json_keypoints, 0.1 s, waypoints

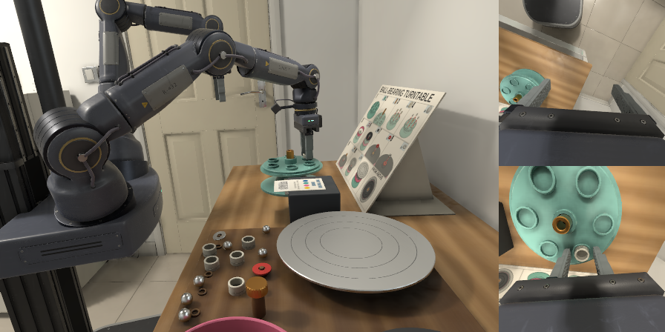R 621 31 89, 0 0 -100, 10 99 0, 40. L 402 264 266, 0 0 -100, 0 100 0, 110. Base. Camera 282 -843 329, 17 95 -28, 98 -20 -8
{"right": {"points": [620.6, 31.4, 208.7, 617.8, 1.4, 88.8, 624.0, 60.8, 88.7]}, "left": {"points": [402.3, 264.0, 386.2, 402.1, 329.0, 266.2, 402.1, 199.0, 266.2]}, "base": [0.0, 0.0, 0.000]}

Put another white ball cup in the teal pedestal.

{"right": {"points": [621.3, 30.8, 222.8, 617.5, 1.4, 102.7, 624.1, 60.8, 102.8]}, "left": {"points": [402.1, 263.9, 386.4, 402.0, 329.0, 266.4, 402.0, 199.0, 266.4]}, "base": [-0.1, 0.0, 0.000]}
